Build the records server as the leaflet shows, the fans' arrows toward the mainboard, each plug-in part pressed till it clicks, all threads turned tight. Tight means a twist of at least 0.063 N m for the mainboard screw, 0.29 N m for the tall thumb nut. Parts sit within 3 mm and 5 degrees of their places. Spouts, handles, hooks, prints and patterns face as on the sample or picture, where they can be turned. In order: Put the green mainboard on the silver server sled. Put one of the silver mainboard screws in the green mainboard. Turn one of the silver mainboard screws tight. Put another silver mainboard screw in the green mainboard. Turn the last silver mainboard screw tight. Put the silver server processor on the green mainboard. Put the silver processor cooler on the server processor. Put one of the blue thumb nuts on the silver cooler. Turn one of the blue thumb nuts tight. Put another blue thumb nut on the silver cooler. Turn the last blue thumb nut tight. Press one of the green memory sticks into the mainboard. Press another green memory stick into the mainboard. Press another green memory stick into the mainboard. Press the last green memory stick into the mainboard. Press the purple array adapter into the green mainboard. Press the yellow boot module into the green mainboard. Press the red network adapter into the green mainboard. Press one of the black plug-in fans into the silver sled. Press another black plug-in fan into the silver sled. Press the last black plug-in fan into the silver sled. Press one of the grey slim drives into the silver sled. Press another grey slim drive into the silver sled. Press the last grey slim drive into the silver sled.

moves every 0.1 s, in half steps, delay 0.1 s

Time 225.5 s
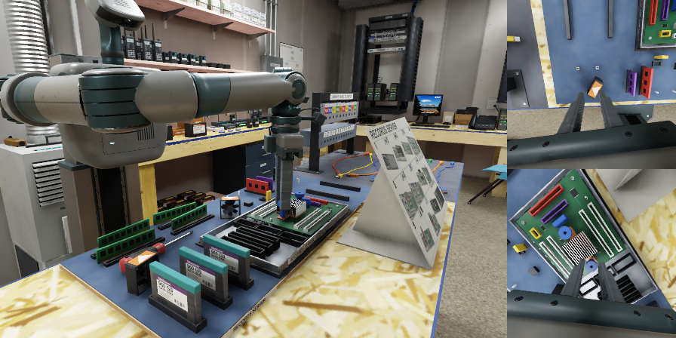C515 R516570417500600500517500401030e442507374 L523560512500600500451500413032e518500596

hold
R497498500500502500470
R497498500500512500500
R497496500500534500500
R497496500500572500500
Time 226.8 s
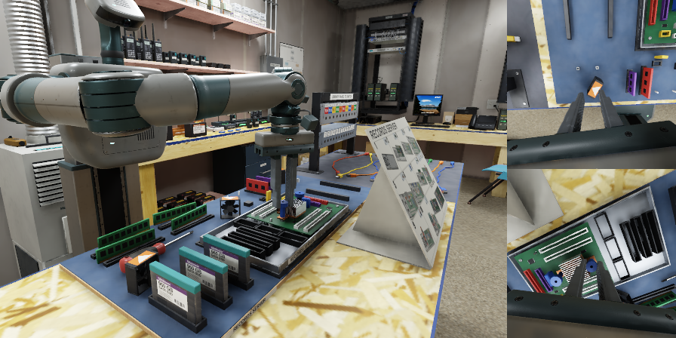C515 R516570417500600500404500473022e442508374 L523560512500600500451500413032e518500597

R496496499500638500500
R496496499500638500500
R496496499500640500500
R496496499500640500500
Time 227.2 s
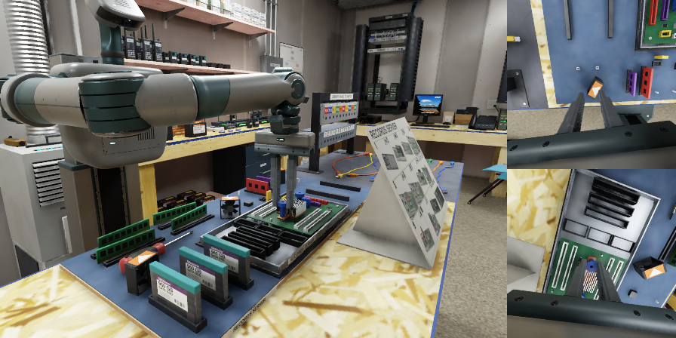C515 R516570417500600500420500560022e442509374 L523560512500600500451500413032e518500597

R497496500501638501500
R497496500501638501500
R497496500501638501500
R497496500501640501500
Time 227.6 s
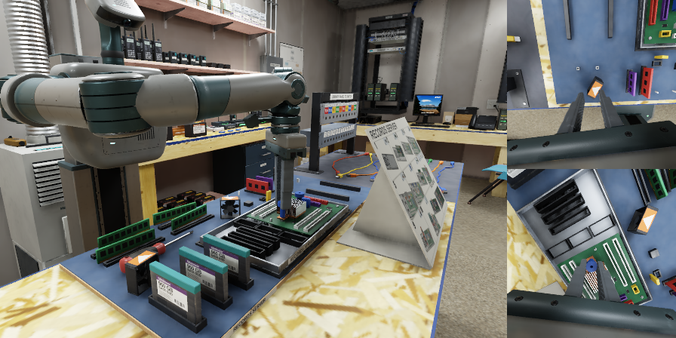C515 R516570417500600500479500598022e442509374 L523560512500600500451500413032e518500596

R497496500500640500500
R497496500501640499500
R497496500501640499500
R497496500501642499500
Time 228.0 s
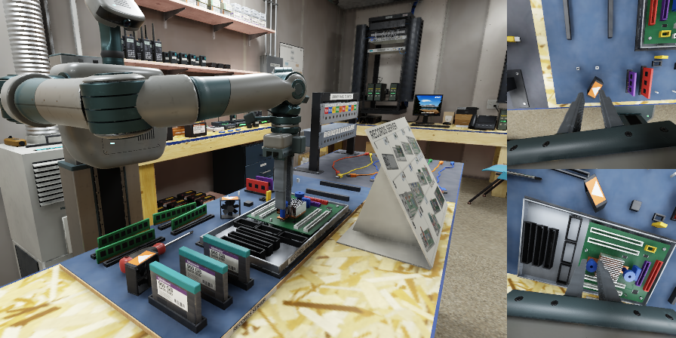C515 R516570417500600500556500583022e442509375 L523560512500600500451500413032e518500596

R497496500500630500500
R497496500500590500500
R497496500
hold
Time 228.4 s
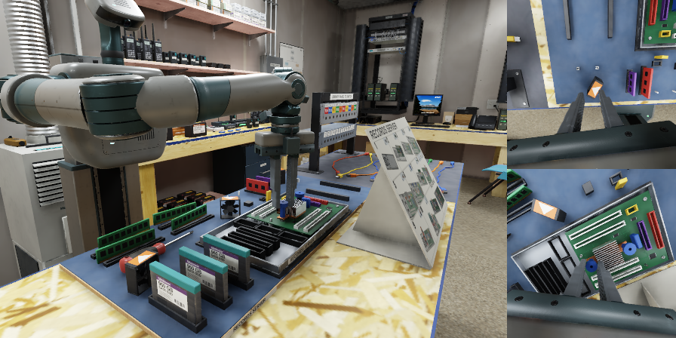C515 R516570417500600500595500531025e442509375 L523560512500600500451500413032e518500597

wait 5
R497494500
hold
hold
R497494500500534500500
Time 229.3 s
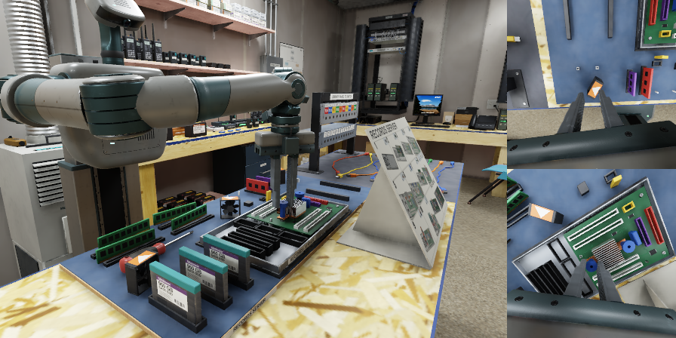C515 R516570417500600500596500528024e442509375 L523560512500600500451500413032e518500597

R497494500500562500500
R497494500500560500500
hold
hold
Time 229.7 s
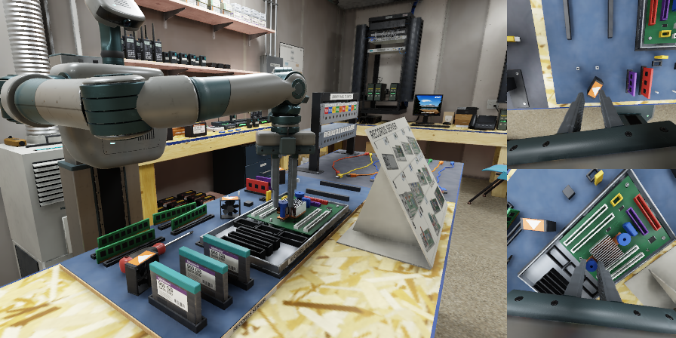C515 R516570417500600500600500504023e442509375 L523560512500600500451500413032e518500597

R497496500501504499500
hold
hold
hold
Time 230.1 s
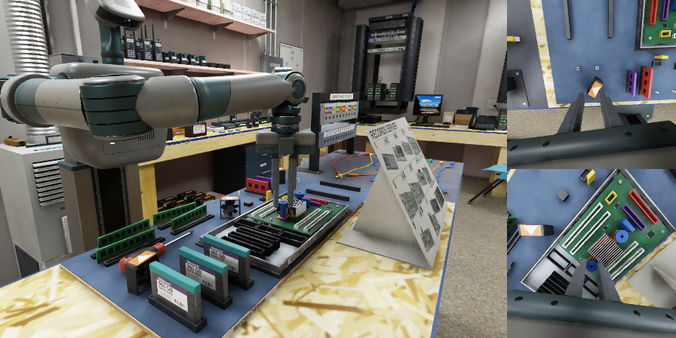C515 R516570417500600500600500499022e442510375 L523560512500600500451500413032e518500597

R497496500500534500500
R497496500500562500500e506508506
R497496500500560500500 Le500494500
R497496500500538500500 L497498500
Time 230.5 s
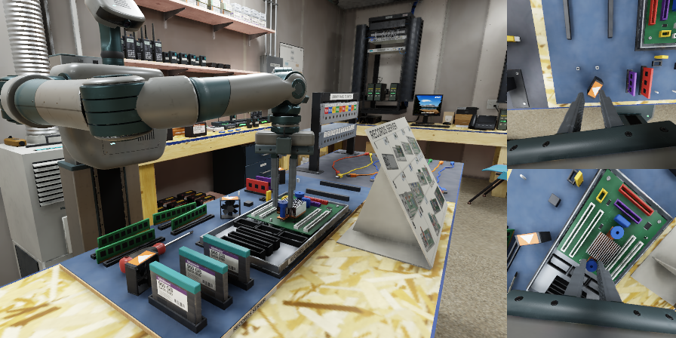C515 R516570417500600500598500480024e442510375 L523560512500600500451500413032e518500597

hold
hold
hold
hold
R497496500500504500510
